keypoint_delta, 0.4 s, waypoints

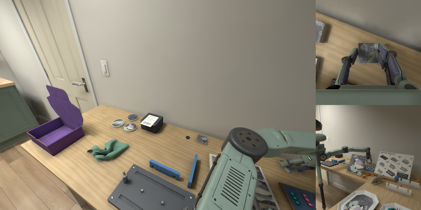R 629 497 339, 4 90 43, 99 0 -10, 55. Base. Camera 526, 0 47 88, 100 0 0

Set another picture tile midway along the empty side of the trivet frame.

R474446501538503503518493488
